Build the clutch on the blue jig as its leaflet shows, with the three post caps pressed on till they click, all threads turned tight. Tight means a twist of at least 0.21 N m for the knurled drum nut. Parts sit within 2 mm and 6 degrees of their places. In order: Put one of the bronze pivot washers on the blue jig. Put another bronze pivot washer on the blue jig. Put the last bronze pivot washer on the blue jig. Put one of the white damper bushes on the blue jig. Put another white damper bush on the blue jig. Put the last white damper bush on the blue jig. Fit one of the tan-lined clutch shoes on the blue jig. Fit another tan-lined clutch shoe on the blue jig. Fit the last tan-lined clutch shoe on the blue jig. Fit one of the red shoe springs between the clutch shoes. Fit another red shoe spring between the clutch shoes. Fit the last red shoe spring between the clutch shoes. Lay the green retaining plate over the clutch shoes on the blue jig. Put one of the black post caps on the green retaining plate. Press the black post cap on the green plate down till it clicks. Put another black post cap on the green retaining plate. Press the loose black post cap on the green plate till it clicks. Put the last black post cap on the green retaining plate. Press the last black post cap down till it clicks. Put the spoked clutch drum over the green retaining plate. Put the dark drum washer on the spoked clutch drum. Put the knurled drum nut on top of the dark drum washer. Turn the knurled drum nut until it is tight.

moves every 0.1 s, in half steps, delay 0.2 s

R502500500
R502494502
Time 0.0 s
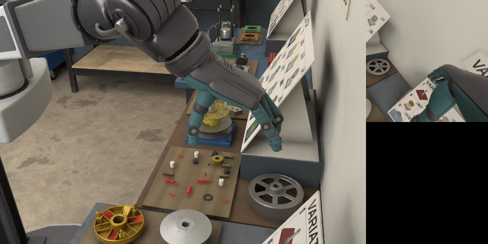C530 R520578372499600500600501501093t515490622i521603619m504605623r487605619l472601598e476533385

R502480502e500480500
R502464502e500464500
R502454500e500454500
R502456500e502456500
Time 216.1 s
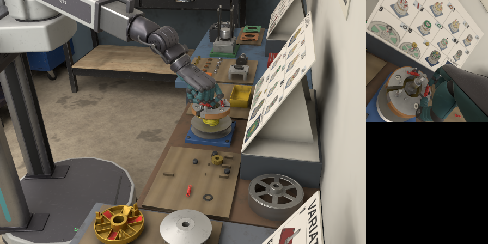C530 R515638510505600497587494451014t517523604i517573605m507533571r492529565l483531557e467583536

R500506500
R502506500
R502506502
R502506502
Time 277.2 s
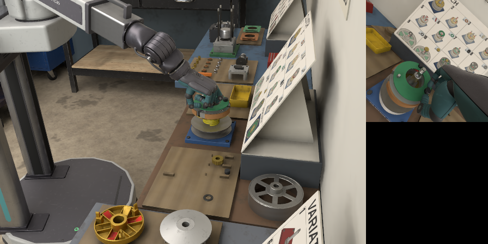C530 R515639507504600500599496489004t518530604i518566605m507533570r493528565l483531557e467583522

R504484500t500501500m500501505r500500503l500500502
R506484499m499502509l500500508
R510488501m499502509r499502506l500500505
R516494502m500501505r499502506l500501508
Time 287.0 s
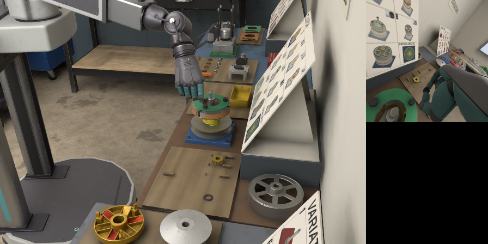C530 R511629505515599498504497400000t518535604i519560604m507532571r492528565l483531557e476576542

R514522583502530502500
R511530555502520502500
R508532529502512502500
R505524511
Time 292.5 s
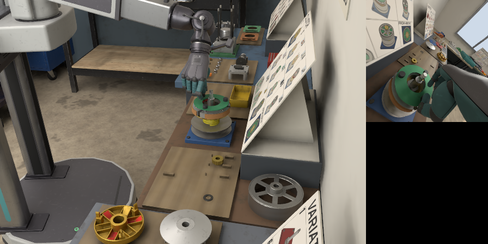C530 R513637522499600498473498404005t517531600i518567605m506536587r491531578l482532570e494581559

Rt500496506
hold
Rt500495508
hold
R500522496t500494509
R500510496t500494509
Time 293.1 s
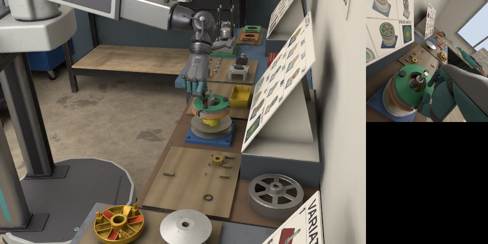C530 R513637523500600499473499404005t517531599i518567605m506536587r491531578l482532570e494582559

R500492496t500493510
R504464498498490500500
R512434499498478500500t500494506
R520426498498468500500t500502498
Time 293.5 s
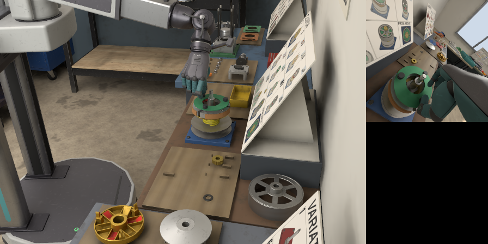C530 R513636522499600499473499404007t517529605i518567605m506536587r491531578l482532570e494580558

R530436496498462500500t500504495
R530454496498470500500t500505494
R526470497500482498500
R516484498500490498500
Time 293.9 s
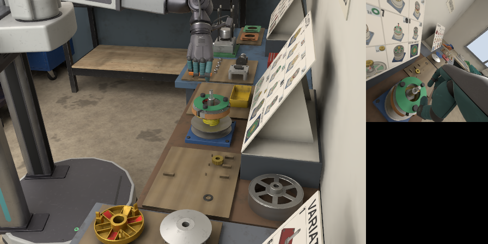C530 R518620521499600498498498400009t517527606i518567605m506536587r491531578l482532570e492568559

R506494499
hold
hold
Ri500500501
Rt501497504i500506507m499503506
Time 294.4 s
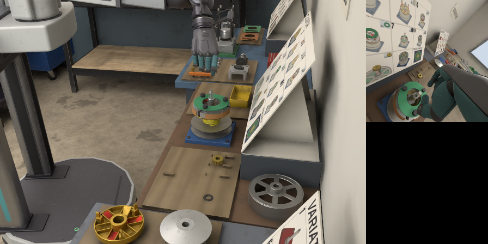C530 R520617521500600498504498400007t517529604i518567605m506536587r491531578l482532570e492565558

Rt502485513i500518514m498514522
Rt500471517i502529513m498542534
Rt500468514i504530507m500555531
Rt498474506i505519501m501548516
Rt498486501i505509499m502533503
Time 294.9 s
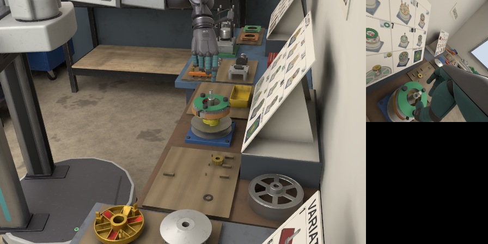C530 R520617521500600498504498400049t519510619i518589620m504560615r491531578l482532570e492565558

Rt498494500m501517499
Rt498498500m501509499
B500499500
B499494500
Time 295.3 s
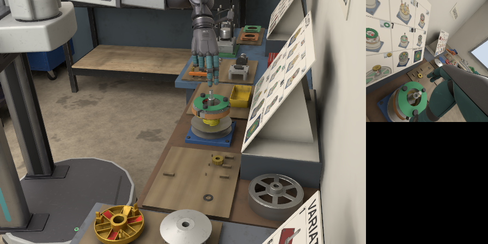C530 R520617521500600498504498400093t516490622i524603619m506603623r491531578l482532570e492565558

B498484500
B497474500
B495465501
B494458501
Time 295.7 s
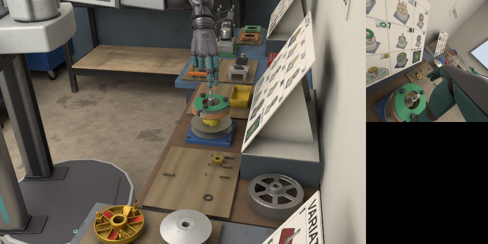C530 R520617517500600497504497400093t515490622i524603619m506605623r491531578l482532570e492565555

B494451500
B493446500
B492442501
B492440501
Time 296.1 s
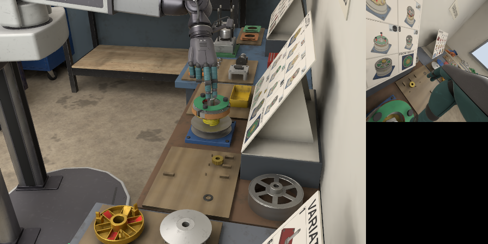C530 R517617497500600497504497400093t515490622i524603619m506605623r491531578l482532570e490565537

B492440501
B492441501
B493444501
B493448500
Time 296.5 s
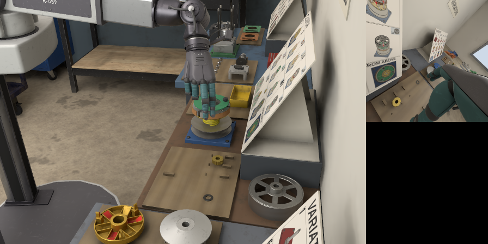C530 R514617471500600498504498400093t515490622i524603619m506605623r491531578l482532570e486565512

B494454500
B495461501
B496470501
B497479500
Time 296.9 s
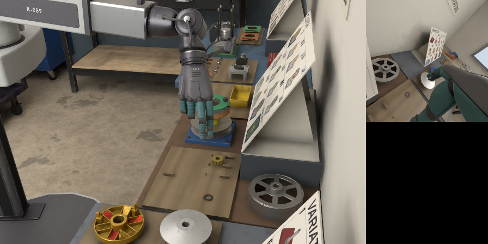C530 R512617449500600498505498400093t515490622i524603619m506605623r491531578l482532570e484565489

B499489500
hold
hold
hold
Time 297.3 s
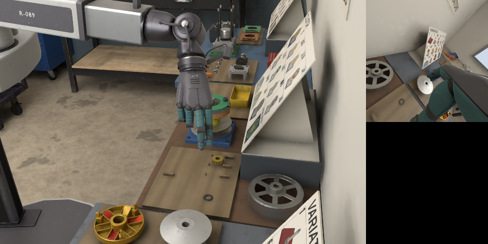C530 R511617441500600498505498400093t515490622i524603619m506605623r491531578l482532570e483565479

hold
R514508498500490500500t500502500i500499501m500499500
R530518496500480500500t500505500i500496502m500495500
R546524494500464500500t500508500i500493502m500492500
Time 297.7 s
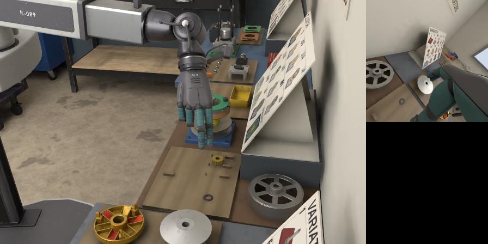C530 R511617442500600498506498400093t515490622i524603619m506605623r491531578l482532570e483565479

R560528493500446500500t500510500i500490503m500489500
R567528490500432500500t500510500i500490503m500489500
R569528487500422500500t500511500i500491502m500489500
R565526488500418500500t500511500i500491501m500489500
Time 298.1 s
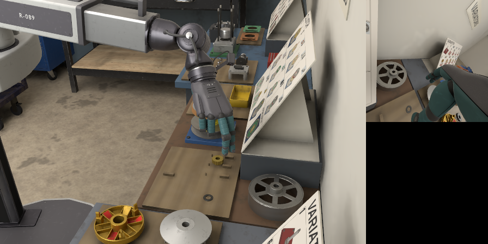C530 R522623441500600498538498407081t515499622i524595622m506595623r491531578l482532570e485569476

R563526488500418498500t500509500i500490501m500489500
R563526486502418498500t500507500i500489500m500488500
R563528486502418500500t500506500i500491500m500495500
R563532486500422500500t500506500i500493500m500495500
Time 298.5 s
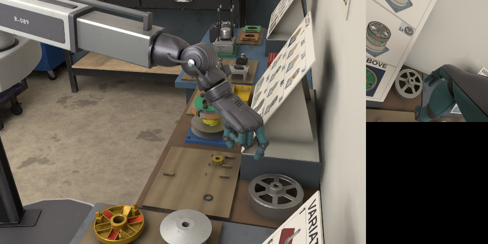C530 R536629438500600499584500446056t515511622i524583623m506582623r491531578l482532570e488574463

R563534486500426500500t500506500i500499500m500497500
R555536489502436498500t500505500i500498500
R543538493502448498500t500502499i499495499m500495499r500500499
R528536495500464500500t499497500i500498500m500499500
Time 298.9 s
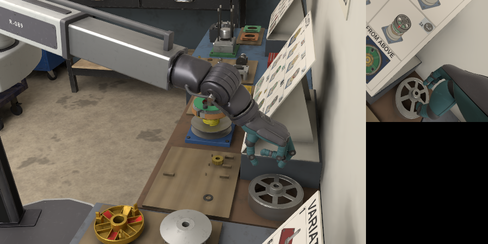C530 R548635435499600499600501495043t516518623i524575623m506576623r491531578l482532570e500580446

R516530498500476500500t499499500
R508520501502486500500t500502500
R504512500502494500500m500501500
hold
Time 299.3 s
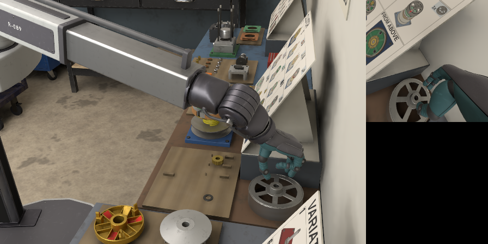C530 R555643434500600500597500526040t515518622i524574623m506573623r491531578l482532570e508587437

Rt500501500
hold
R500500502
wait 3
R498512500
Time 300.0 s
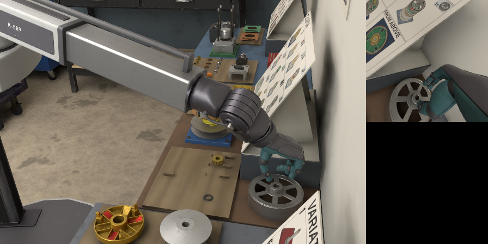C530 R555644434500600500596500527038t515521622i524574623m506574623r491531578l482532570e509588436

R496524502
R496530502
R498530502
R498526502
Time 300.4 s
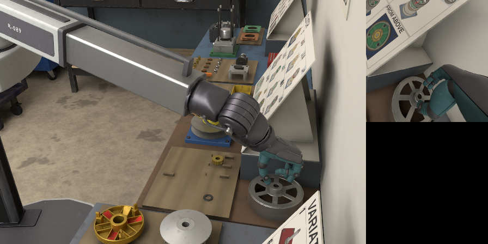C530 R555648435500600500596500527038t515521622i524574623m506574623r491531578l482532570e508591436

R500520502
R500514500
R500510500
hold
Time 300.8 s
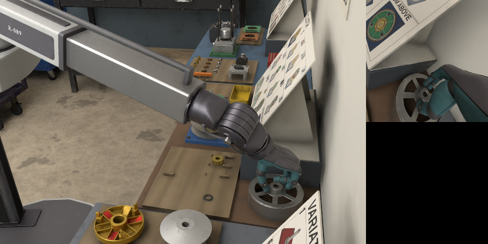C530 R554653435500600500596500527038t515521622i524574623m506574623r491531578l482532570e508596436

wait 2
Rt500502501i500493500m500496500
Rt500504501i500491500m500495500
Ri500491500m500495500
Rt500505500i500492499m500495500
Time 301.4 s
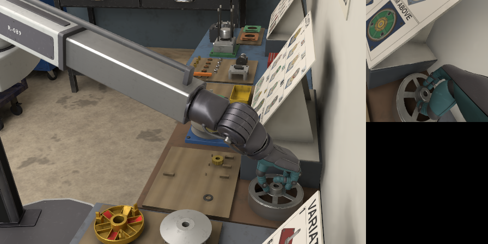C530 R554653435500600500596500527037t515522622i524574623m506574623r491531578l482532570e508596436

Rt500505500i500492499m500495500
Rt500506500i500498500m500495500
Rm500495500
Rt500508499i499499500m500500499
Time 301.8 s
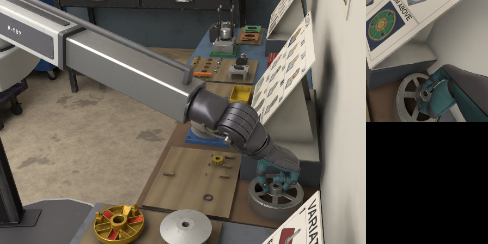C530 R554653435499600500596500527028t515523622i524565623m506568623r491531578l482532570e508596436

Rt500509499m500500499
hold
Rt500503499i500498500
Rt501510498i499493499m500495499r500500498
Rt501518494i498489498m499491497r500499496l501499497
Rt502524492i498487497m499489496
R502504500r500499496l502499496
R502492500r500499496l502500496
R496472499r500499496l502500496
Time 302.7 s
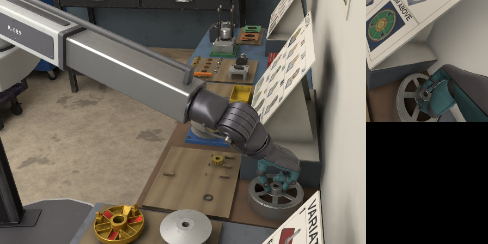C530 R554653435499600500596501527023t515526622i524563623m506565623r491531576l482531567e509596436

R486446498500498498500t503523492r500499496l501499496
R463428496r500499496l500499496
R437418496
R415416496r500499496l500500497
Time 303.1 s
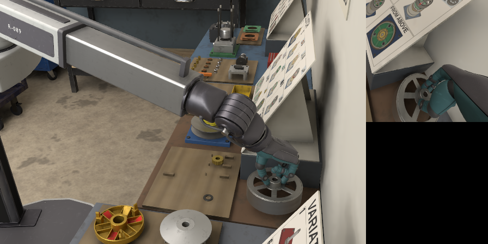C530 R552645435500600500596500528022t514526622i524562623m506564623r492530572l484531562e507591436

R403424500r500499496
R401432510500498502500
R400436520r500500496l500501498
R406440542
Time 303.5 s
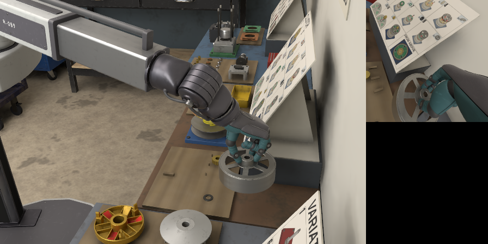C530 R536630434501600500596499528022t514526622i524562623m506564623r492529568l483530559e490576437

R422444566500498500500
R443450590r500500497
R465458605500498502500
R486466615
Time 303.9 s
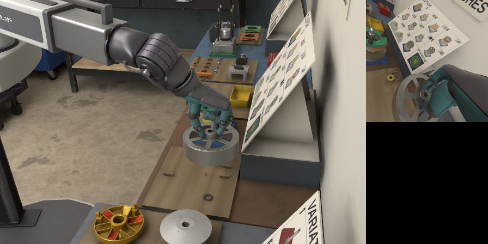C530 R514616445501600500596499530022t514526622i524562623m506564623r492528565l483531556e470565446

R501472619502498502500
R509476620
R515482621502498500500
R521486620
